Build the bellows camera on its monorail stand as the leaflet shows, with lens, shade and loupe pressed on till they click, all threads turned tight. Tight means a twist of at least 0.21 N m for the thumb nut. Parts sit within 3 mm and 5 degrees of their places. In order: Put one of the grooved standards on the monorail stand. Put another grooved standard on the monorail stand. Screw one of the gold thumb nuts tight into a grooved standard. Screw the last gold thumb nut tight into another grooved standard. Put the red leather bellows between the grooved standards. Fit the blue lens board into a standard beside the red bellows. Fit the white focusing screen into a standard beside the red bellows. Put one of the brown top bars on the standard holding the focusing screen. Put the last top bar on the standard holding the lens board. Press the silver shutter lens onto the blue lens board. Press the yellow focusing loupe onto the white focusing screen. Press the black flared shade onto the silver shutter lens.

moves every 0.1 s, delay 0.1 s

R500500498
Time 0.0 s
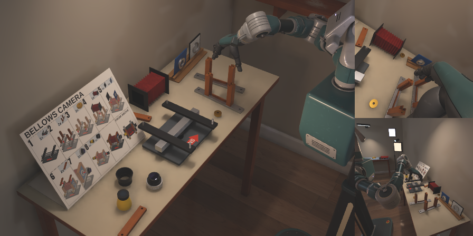C542 R547755617500600500427500568096t515488623i521606624m504606625r487607622l472604602e632736642

Rt500499499i500502499
Rt500492497i500509496m500505498r500503499
R500499499t498485492i500518489m500512493r500509495l499505497
Rt500481488i500521486m500520487r500515490l499511492
Rt500484488i500515489m500514489r500516488l498517485
Rt500490491i500509492m500510492l499513488
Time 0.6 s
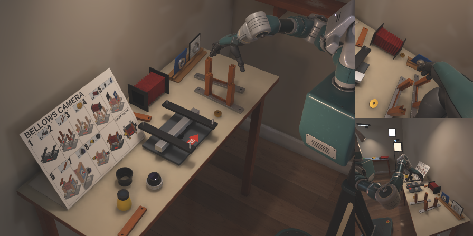C542 R547755617500600500427500568096t514474616i521621615m504618618r487615617l471610599e632736642

Rt500496494i500504495m500506494r500508493
Rr500506495l499504495
Rt501500500i500499500m500501499r500503498
R500504501i500499501l500502497
R500512506500499500500
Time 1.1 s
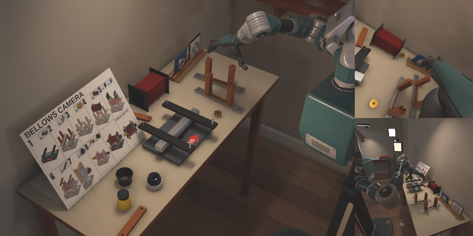C542 R547755617500600500427500568096t515464606i521629607m504630608r487630605l470622587e632736642

R498525515500497500500
R495538523500496500500
R493545529501495500500
R492547529501496500500
R495541525501497500500
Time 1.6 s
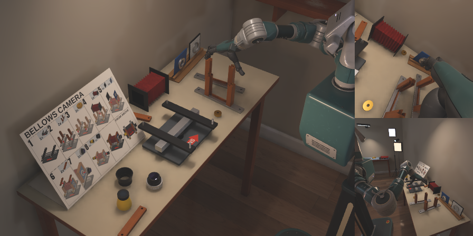C542 R545769626500600500423500564096t515464607i521629608m504629609r487630606l470622587e638742642

R498531517500498500500
R500517509
R500507502
hold
hold
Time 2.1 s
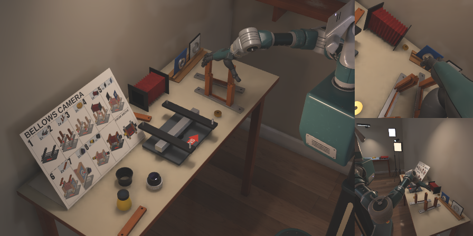C542 R544782634500600500421500562096t515464607i521629608m504629609r487630606l470622587e643747642

R500499499
hold
hold
R500498498
hold
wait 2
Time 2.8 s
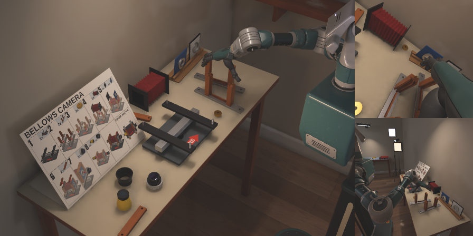C542 R543782634500600500421500562096t515464607i521629608m504629609r487630606l470622587e643747642

R500508499t500501500r500498501l500501499
R500517499t500504502i500498501m500499500
R500523499t500502502i500498502m500498502
R500521499t500503502i500498501m500499500
R500513499t500506504i500497502m500498501
Rt500499500i500501500m500500501
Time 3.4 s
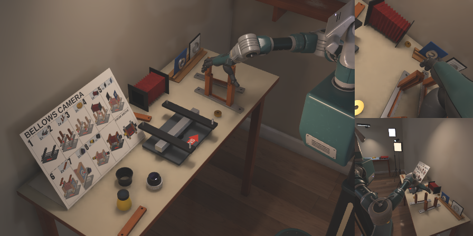C542 R543789634500600500421500562096t515467609i521627609m504628610r487628607l470623586e644750641

Ri500501500m500500501
hold
Rt499499499
Rt499505504i500494504m500495504r500496504l501495505
hold
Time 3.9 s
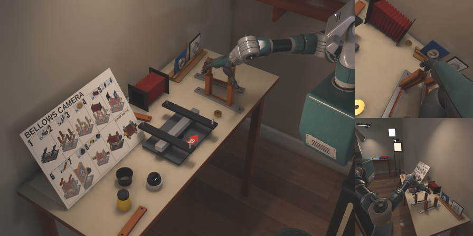C542 R543791634500600500421500562096t515466609i521627610m504627611r487628607l470623586e644751641

Rt500502502i500495504m500495504r500496504l501496504
Rt500498498i500497503m500495504r500495504l501498502
Ri500496503m500495504r500495504l501498503
Ri500495504m500495504r500494504l500497503
Ri500500499m500494504r500494504l500496504
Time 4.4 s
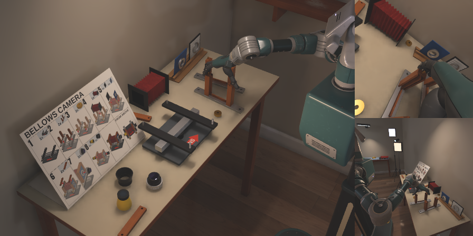C542 R543791634500600500421500562096t515467610i521620615m504620617r487621613l472617592e644751641

Rt500505504i500498501m500499500r500495503l500495504
Rt500512507i500493502m500497499
Rt500518510i500489505m500494500
Rt500515507i500489504m500492501
Rt500514506i499486506m500489504r500498501l500499501
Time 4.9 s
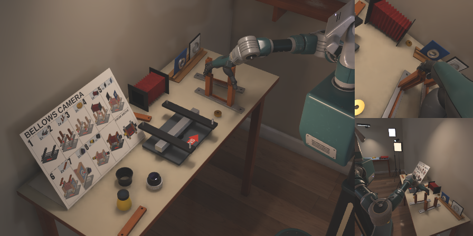C542 R543791634500600500421500562096t516475615i521616617m504616619r488614617l472610598e644751641

R500500499t500516506i499485506m500488504r500495503l500496503
Rt499515505m500487504
Rt498514505i500484506
R500500499
R500492498t497513504
R499482497
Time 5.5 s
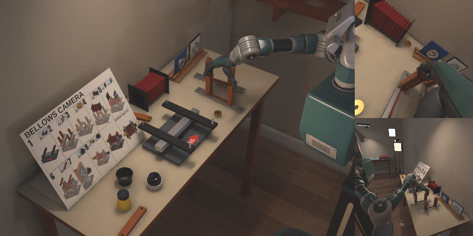C542 R543790634500600500421500562096t516476617i521615618m504615620r488609620l472607601e644751641

R493469491
R486462483t497512504m501487503
R477458472
R471459465
R467461458
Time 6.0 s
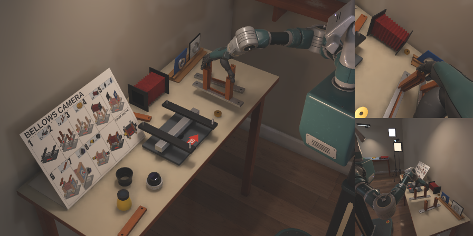C542 R539777629500600500421500562096t515476617i521615619m504615621r488609620l472607601e636745641

R465465456t498511503i499484505e447487485
R465472453500499500500
R464479450
R464486447
R464490446501499501500i499483505m500486503e453483471
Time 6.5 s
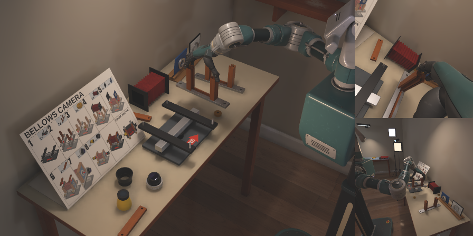C542 R523762609500600500421500561096t515477617i521615619m504615621r488609620l472607601e609738633

R464495446e458480470
R465497446500499501500e457484464
R464499445500498500500e459489460
R464499446
R464497450500498500500
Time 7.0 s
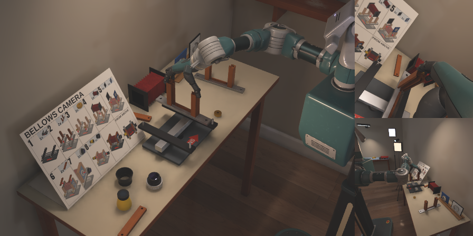C542 R505759583500600500420500560096t515477617i521615619m504615621r488609620l472607601e587730617

R467499457500498501500m500485503
R477506472500498501500i500482506e487464475
R490513487e496471490
R499509500
hold
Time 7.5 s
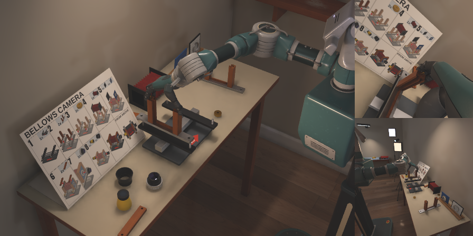C542 R489761562500600501418500557096t516477617i521615619m504615621r488609620l472607601e576719600

hold
hold
Ri499481505m501484503
R501499500
hold
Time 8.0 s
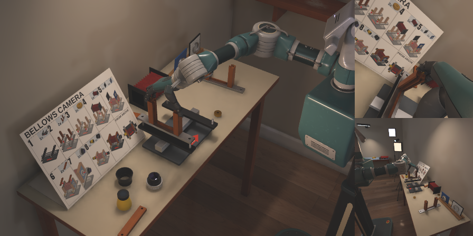C542 R489763562500600500418500557096t516476617i521615619m504614621r488609620l472607601e576720601

R502500501
hold
hold
hold
Ri500480506m500484503
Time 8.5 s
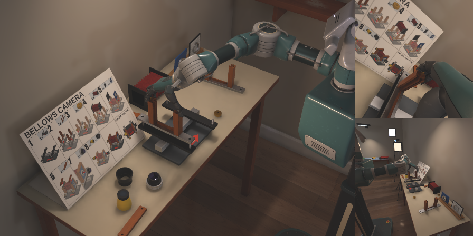C542 R490763563500600500418500557096t516476617i521615619m505614621r488609620l472607601e576720601

R502500498501500500500
R503501496502500500500
R503503496
R502504498
R501505499
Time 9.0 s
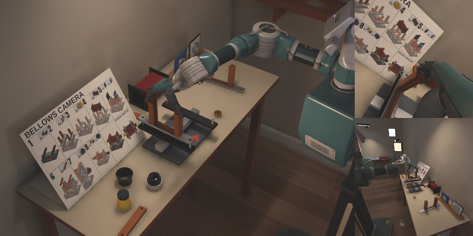C542 R490764562500600502418499557096t516476617i522615619m505614621r488609620l472607601e576720601

R501505500
R501505499
R501505499
R501505499
R501505499
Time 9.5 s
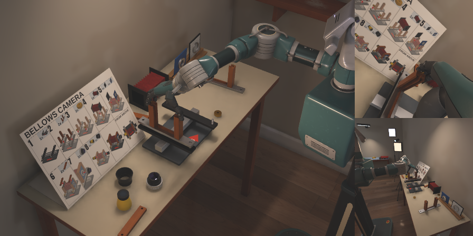C542 R490767562500600502418499557096t516476617i522615619m505614621r488609620l472607601e576722601

R501505500
R501505500
R501505500
R501505499
R501504499
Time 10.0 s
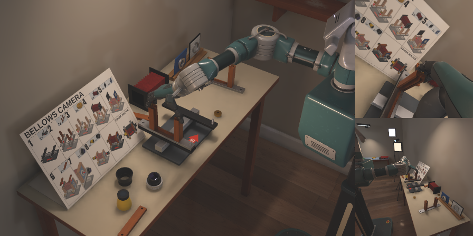C542 R490770562500600502418499557096t516476617i522615619m505614621r488609620l472607601e576723601

R501502499
hold
R501502499
hold
R501499499
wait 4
R501499499
hold
hold
hold
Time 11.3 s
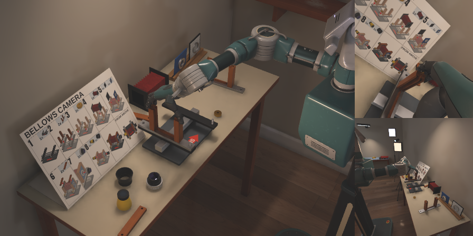C542 R490771562500600502418499557096t516476617i522615619m505614622r488609620l472607601e576723601

Rt500508504i499487505m500490503
Rt500502501i500497502m500498501
Rt500500499i500501499m500501499r500501500l500501499
Rt499500499i500502498m500502498r500502499l500502499
R501500500t501498498i500501498m500502498r500503498l500503498
Rt499498498i500502498m500502498r500503498l500503498
Rt499494496i500507495m500507494r500508495l500507495
Rt499492492i500512491m500510491r500516488l498514486
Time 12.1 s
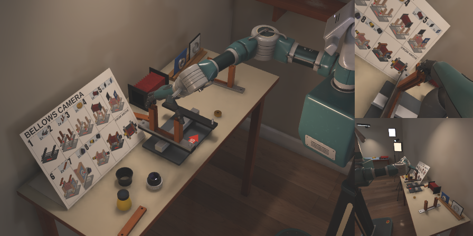C542 R490771562500600502418499557096t517473615i522618616m505618619r488612619l472609599e576723601

Rt500494494i499508493m500509492
Rt500497497i499504497r500509493
Rl499504496
Rr500501499l499503497
hold
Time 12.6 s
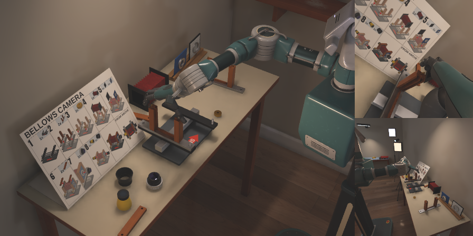C542 R490771562500600502418499557096t515465608i521628609m505628610r487628607l470621588e576723601

hold
R501492499
R503485502t500500499i500501499m499501499r500501499l500501498
R509482514
R516487529500499500500r500501499
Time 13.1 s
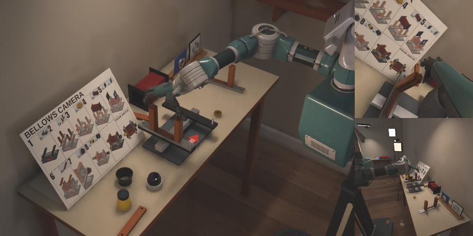C542 R491767563500600502418499557096t515465608i521629608m504629609r487629606l470623586e576722601

R523499544500498500500
R528511551
R530516555500498500500
R531514556e542513542
R531511556499499499500
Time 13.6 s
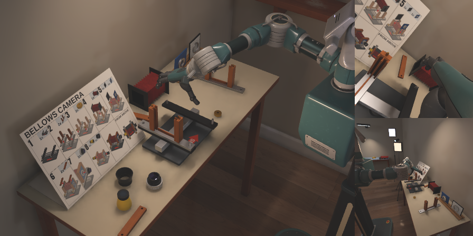C542 R503769586499600502416498555096t515465607i521629608m504629609r487630605l470622587e590722619

R531510555499499499500
R530508555500498500500
R531509555
R531509555500499500500
R532508555500499499500
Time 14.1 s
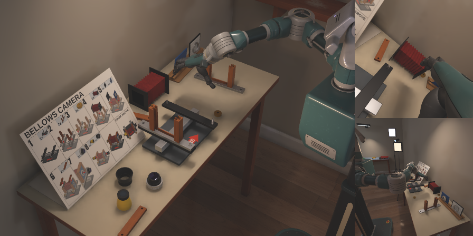C542 R518774615500600501415499553096t515465607i521629608m504629609r487630605l470622587e613727636

R532508555500499499500
R532509554500498500500
R533510554
R533509553500498500500
R532508551
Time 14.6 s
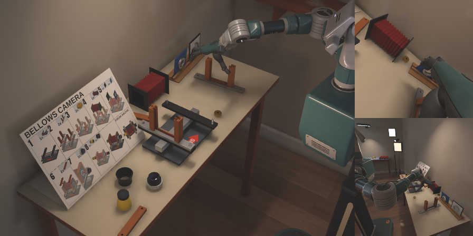C542 R534779643500600501414499551096t515465607i521629608m504629609r487630605l470622587e637730643

R530508546500498500500
R524507535
R516504523
R508502510
R503500503500500500500
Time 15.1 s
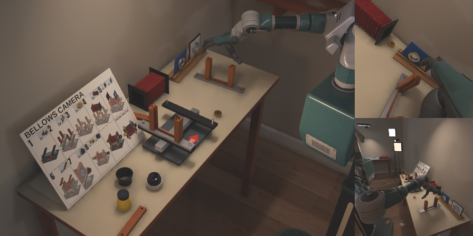C542 R546783662500600500413500549096t515465607i521629608m504629609r487630605l470622587e651732644

hold
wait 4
R499499497
hold
R499499497
hold
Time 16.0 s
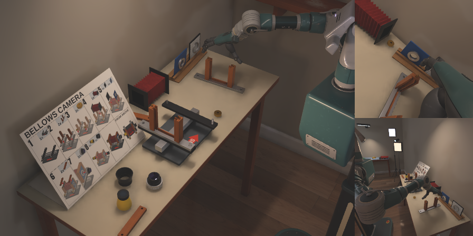C542 R546783662500600500413500549096t515465607i521629608m504629609r487630605l470622587e651732644

hold
hold
R499507501i500498501r500498502l500501499
R498515503t500504503i500496502m500499501
R499521502t500501501i500499501m501500500
R499519500500500500500t500505504i500498502m500498501
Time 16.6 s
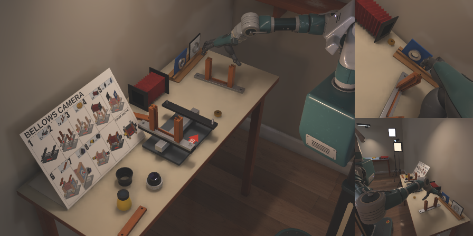C542 R546787663500600500413500549096t515467609i521626609m504629609r487628607l470623586e651733644

R500512499t500509506i500495503m500497502
R500504499t499500500i500499500m500500501
Rt499498498i500502499m500500501
Rt499496497
hold
